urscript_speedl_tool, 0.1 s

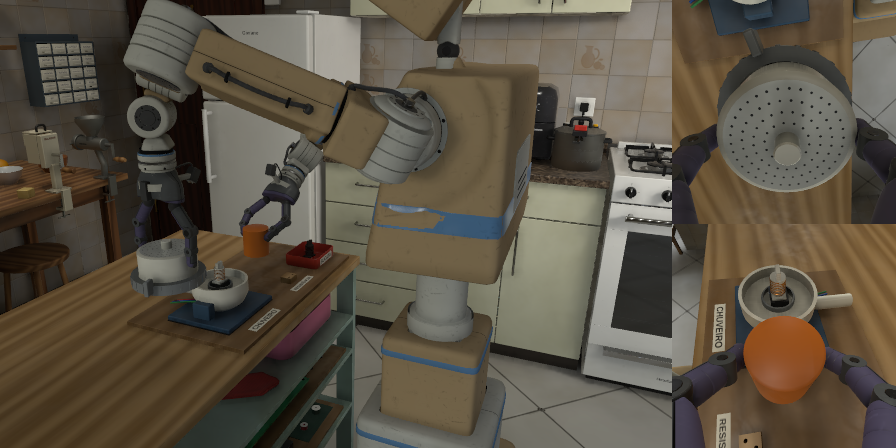R -176 418 1182, -44 62 -65, -83 0 56, 52, tips 0 -34 146, 0 34 146. L -293 356 899, 0 100 0, 87 0 -49, 94, tips 0 58 146, 0 -53 147. Base. Camera 562, 0 32 95, 100 0 0

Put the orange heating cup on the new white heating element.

speedl(in_tool([0.204, -0.017, 0.078, 0.00, 0.00, 0.00]), a=5) # right
rq_move(180) # right
set_thumb([0.000, 0.000, 0.000]) # right
set_index([0.000, 0.000, 0.000]) # right
speedl(in_tool([0.000, 0.000, 0.000, 0.00, 0.00, 0.00]), a=5) # left
rq_move(96) # left
set_thumb([0.000, 0.000, 0.000]) # left
set_index([0.000, 0.000, 0.000]) # left
set_base([0.000, 0.000, 0.00])
